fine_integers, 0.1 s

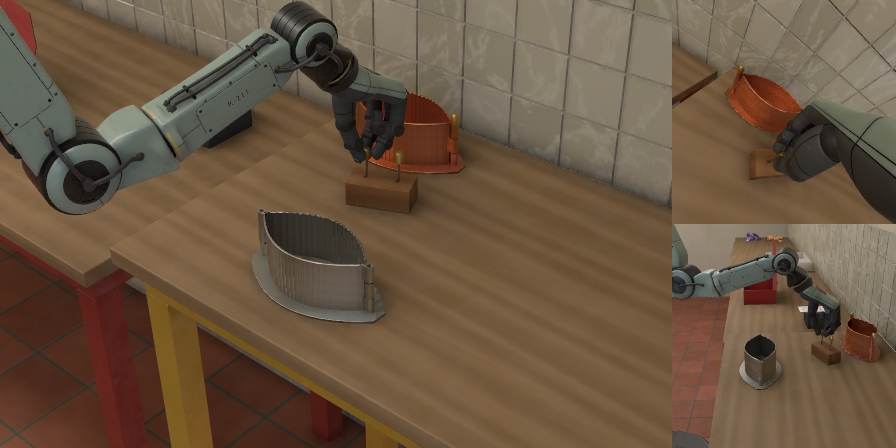R 662 112 92, 0 0 -100, 96 29 0, 4, tips 19 43 148, 31 66 150, 8 66 149, -13 48 72. Camera 45 -1173 928, 33 76 -56, 91 -42 -3
66210,11174,9203,18709,25206,16,415,1895,4270,14846,3080,6568,15001,766,6622,14944,-1338,4810,7192

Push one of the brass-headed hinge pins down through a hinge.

66216,11175,9493,18709,25206,15,0,1891,4724,14733,3005,6268,14902,751,6466,14845,-1340,4799,7189
